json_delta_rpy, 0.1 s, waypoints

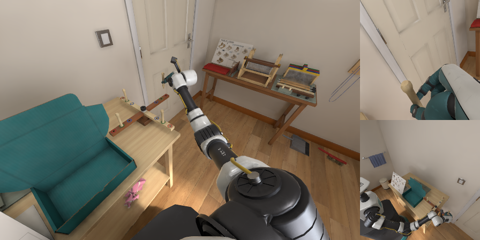R 706 -469 221, 68 46 -57, 56 -83 0, 1, tips 16 36 124, 16 59 125, 7 45 63, -10 43 56, -22 42 51. Base. Head -40 42. Camera 84 -59 622, 53 -47 -70, -64 -77 3

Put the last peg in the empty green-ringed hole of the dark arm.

{"arm": {"position": {"x": -8.1, "y": -6.0, "z": -31.1}, "rotation": {"roll": -0.3, "pitch": 0.3, "yaw": -1.5}, "grip": 0.00, "thumb": {"thumb_x": 0.6, "thumb_y": 11.8, "thumb_z": -4.0}, "index": {"index_x": 1.6, "index_y": -11.3, "index_z": -3.9}, "middle": {"middle_x": 0.0, "middle_y": 0.0, "middle_z": -0.1}, "ring": {"ring_x": -0.1, "ring_y": 0.3, "ring_z": -0.2}, "little": {"little_x": 0.9, "little_y": -1.3, "little_z": 1.3}}, "base": {"forward": -0.3, "left": -0.1, "turn_left": 0.0}, "head": {"pan": 0.1, "tilt": 0.0}}
